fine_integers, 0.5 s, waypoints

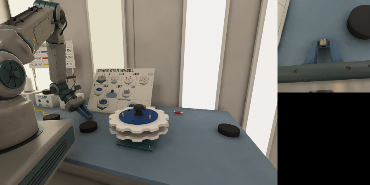R 448 -85 883, -17 -69 -70, -97 23 1, 24. Base. Camera -269 -328 1172, 97 -5 -23, -6 -100 -2
44816,-8544,88312,15244,-19084,6223,2427,0,0,0

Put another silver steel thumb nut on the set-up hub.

44808,-8757,89220,16839,-21204,4165,2028,1,0,-2
